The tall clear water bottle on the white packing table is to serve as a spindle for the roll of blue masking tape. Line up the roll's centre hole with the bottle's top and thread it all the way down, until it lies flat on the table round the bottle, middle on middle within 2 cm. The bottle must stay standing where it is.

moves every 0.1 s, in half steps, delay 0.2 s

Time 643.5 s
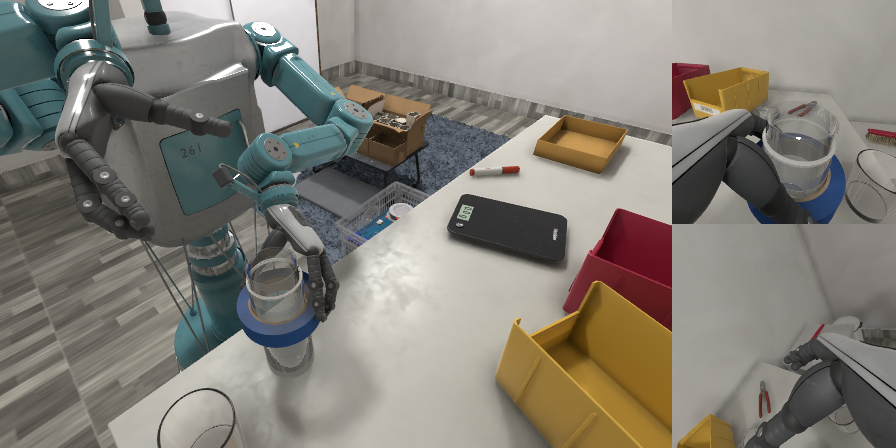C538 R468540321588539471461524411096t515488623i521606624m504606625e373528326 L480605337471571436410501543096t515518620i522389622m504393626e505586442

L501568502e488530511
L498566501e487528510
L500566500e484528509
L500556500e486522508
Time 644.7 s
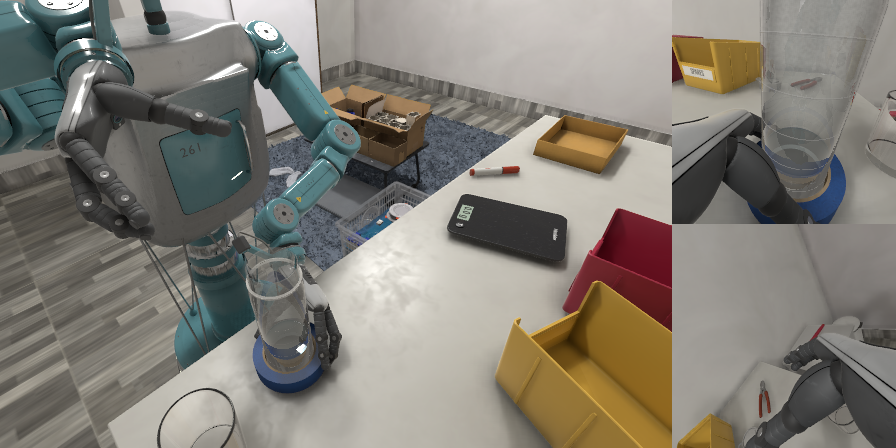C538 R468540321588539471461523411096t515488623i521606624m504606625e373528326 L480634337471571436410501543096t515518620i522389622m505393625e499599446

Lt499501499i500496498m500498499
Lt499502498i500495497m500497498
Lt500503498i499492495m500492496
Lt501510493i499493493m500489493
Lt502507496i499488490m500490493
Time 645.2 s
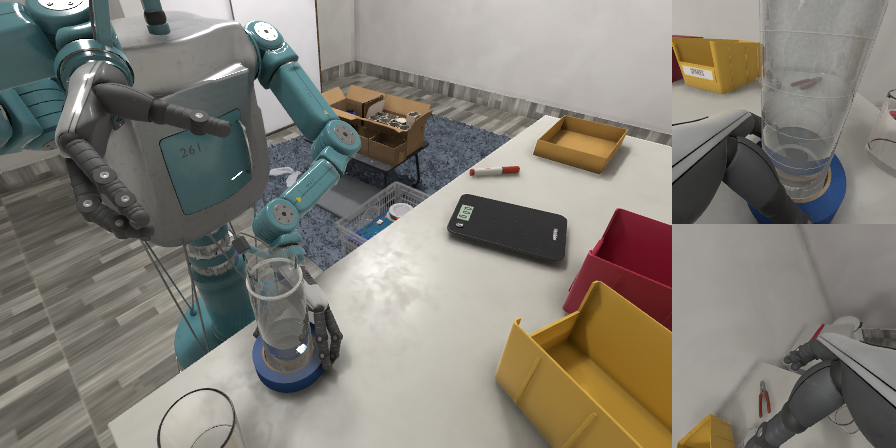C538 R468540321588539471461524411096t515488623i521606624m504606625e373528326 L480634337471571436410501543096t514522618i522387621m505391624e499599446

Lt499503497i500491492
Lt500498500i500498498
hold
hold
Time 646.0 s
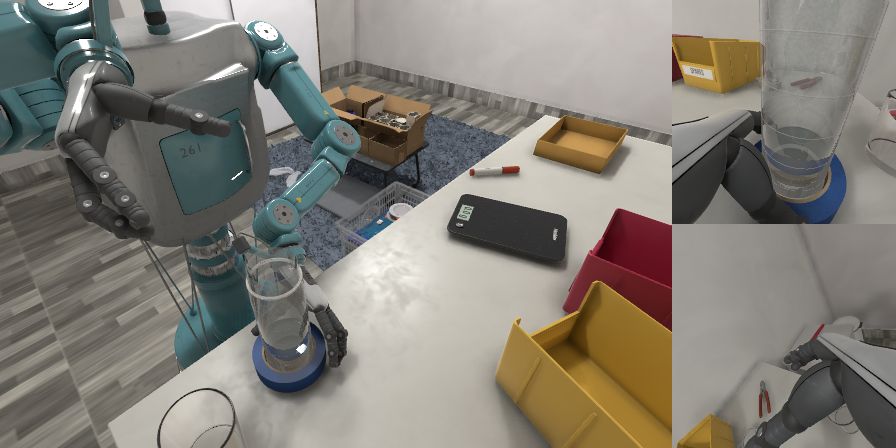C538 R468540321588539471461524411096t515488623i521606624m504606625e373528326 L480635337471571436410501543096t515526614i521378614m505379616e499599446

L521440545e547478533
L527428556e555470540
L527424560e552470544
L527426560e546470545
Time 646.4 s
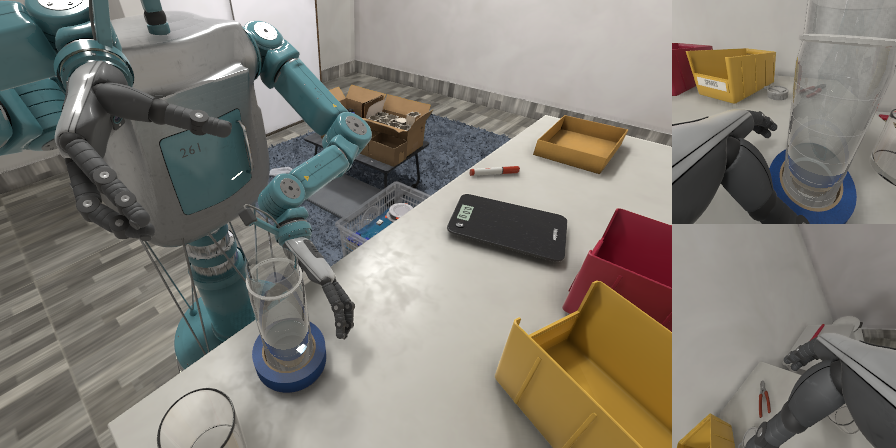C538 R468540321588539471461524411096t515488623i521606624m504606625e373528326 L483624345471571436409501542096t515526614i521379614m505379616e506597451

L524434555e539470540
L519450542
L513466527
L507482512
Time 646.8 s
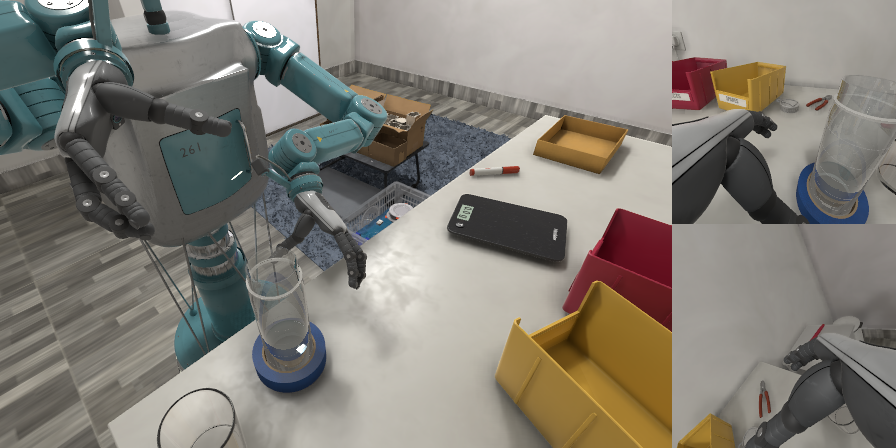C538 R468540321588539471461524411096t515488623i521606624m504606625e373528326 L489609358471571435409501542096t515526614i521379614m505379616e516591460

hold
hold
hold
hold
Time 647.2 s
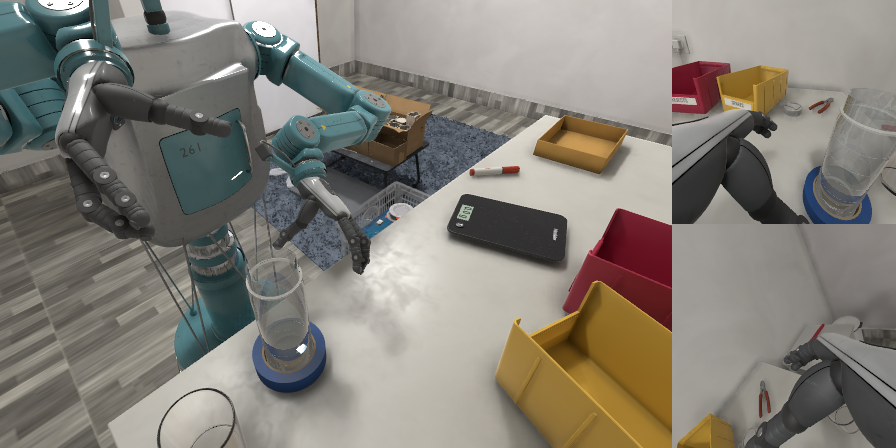C538 R468540321588539471461524411096t515488623i521606624m504606625e373528326 L490606360471571436410501543096t515526614i521379614m505379616e518589463

hold
hold
hold
hold
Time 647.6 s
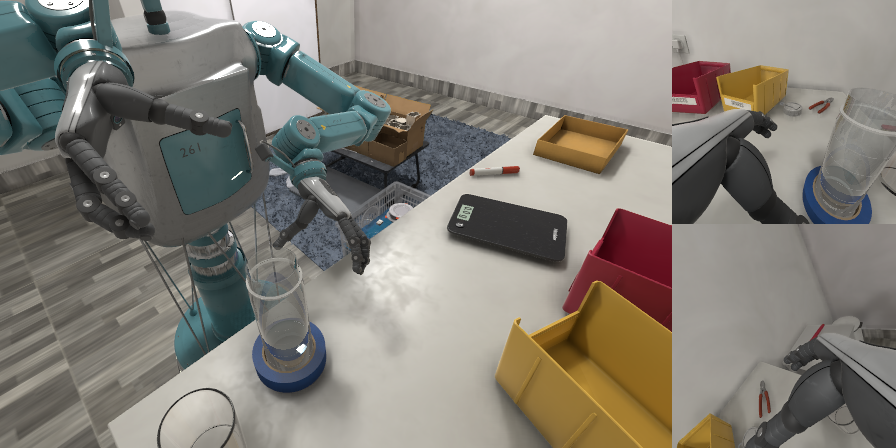C538 R468540321588539471461524411096t515488623i521606624m504606625e373528326 L490606360471571436410501543096t515526614i521379614m505379616e518589463

hold
hold
hold
hold
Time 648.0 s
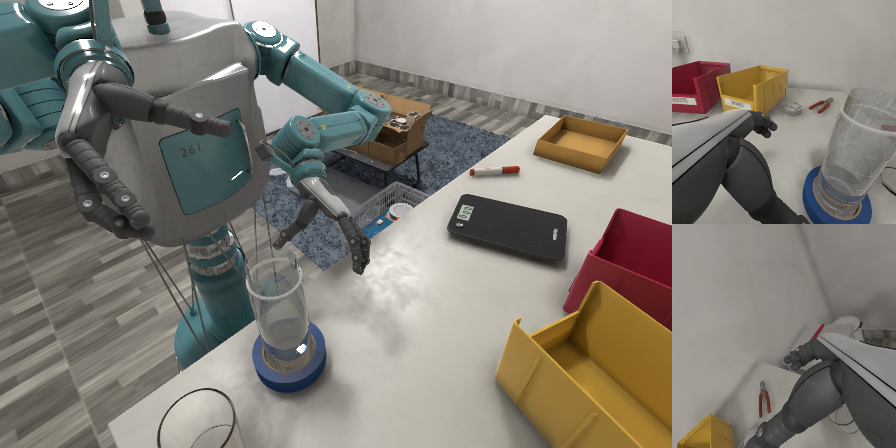C538 R468540321588539471461524411096t515488623i521606624m504606625e373528326 L490606360471571436410501543096t515526614i521379614m505379616e518589463

done
